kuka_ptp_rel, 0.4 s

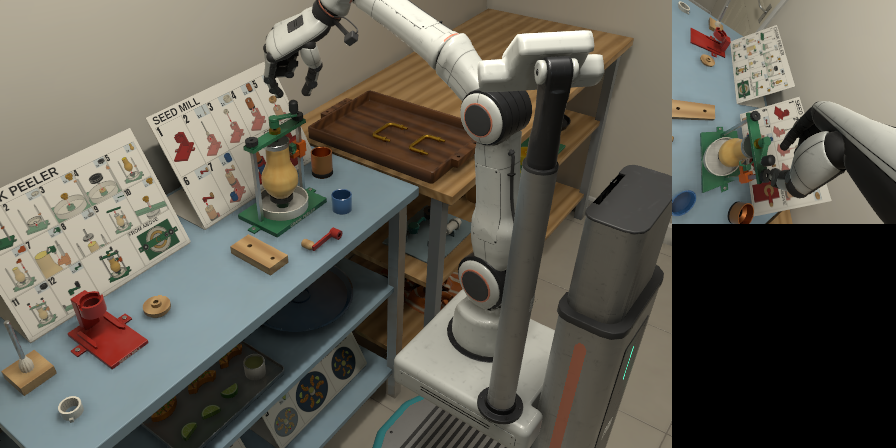R joints 10 1 73 -1 86 -87, 614 -10 325, 22 -19 -96, 69 72 2, 22, tips 21 36 177, 22 97 178, 9 61 105, -14 57 94, -30 55 85. Torso joints 334. Base. Camera -390 1000 985, 53 -60 -59, -77 -64 -4

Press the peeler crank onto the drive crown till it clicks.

PTP_REL {A1 0.11, A2 -6.43, A3 6.87, A4 0.40, A5 0.17, A6 0.02}
GRIP(14.4)
SET_thumb({thumb_x 0.1, thumb_y 6.8, thumb_z 0.0})
SET_index({index_x 1.0, index_y -5.3, index_z 0.2})
